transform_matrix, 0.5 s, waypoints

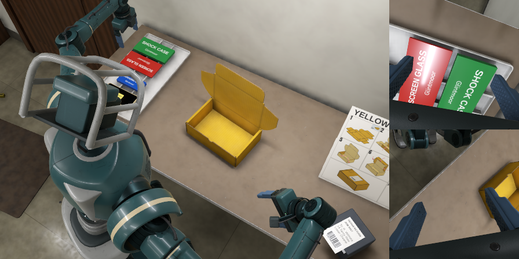R 379 -310 245, -20 56 -80, -1 82 57, 80. L 390 676 112, 1 0 -100, 85 53 1, 105. Base. Camera 4 -592 1366, 25 47 -84, 85 -52 -4
right matrix: -0.980 -0.005 -0.197 0.379 -0.117 0.819 0.562 -0.310 0.158 0.574 -0.803 0.245; gripper: 0.080
left matrix: -0.532 0.847 0.008 0.390 0.847 0.532 -0.003 0.676 -0.007 0.005 -1.000 0.112; gripper: 0.105
base: 0.000 0.000 0.000

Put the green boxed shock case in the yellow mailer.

right matrix: -0.980 -0.005 -0.199 0.379 -0.118 0.819 0.562 -0.310 0.160 0.574 -0.803 0.245
left matrix: -0.532 0.847 0.009 0.390 0.847 0.532 -0.002 0.676 -0.007 0.007 -1.000 0.112
base: 0.000 0.021 -0.097
